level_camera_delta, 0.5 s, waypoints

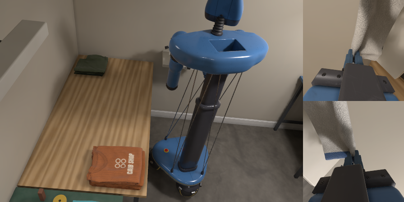R 514 1148 2100, 1 37 93, 0 -93 37, 10. L 330 1148 2102, 2 37 93, 0 93 -37, 9. Base. Camera 1479, 7 66 75, 100 -10 0

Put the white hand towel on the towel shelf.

R526542603531502500497 L524543607531502500496 B500500500
